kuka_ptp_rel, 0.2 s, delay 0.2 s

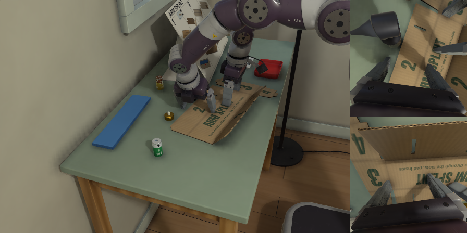R joints -14 53 13 95 -8 14 27, 476 -92 16, 10 -1 -99, 9 100 0, 94. L joints -10 77 -2 60 30 49 77, 563 13 20, -8 -37 -92, -100 5 7, 93. Torso joints 713. Base. Camera 282 862 620, 32 -75 -58, -93 -35 -6

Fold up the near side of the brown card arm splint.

R: PTP_REL {A1 -0.08, A2 -1.18, A3 -0.49, A4 0.11, A5 0.67, A6 1.54, A7 0.34}
L: PTP_REL {A1 -0.08, A2 -2.28, A3 1.00, A4 2.93, A5 0.77, A6 -1.54, A7 -1.10}
L: GRIP(94.0)
